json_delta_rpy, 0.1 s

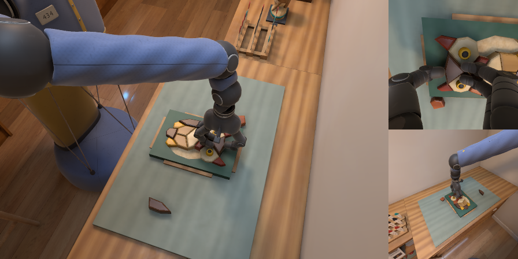R 812 -87 46, -1 0 -100, -98 -17 1, 30, tips 0 -28 159, 15 24 160, -15 24 160. Base. Camera 980 -578 893, -26 49 -83, 88 47 0

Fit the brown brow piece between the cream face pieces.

{"arm": {"grip": 0.10}}
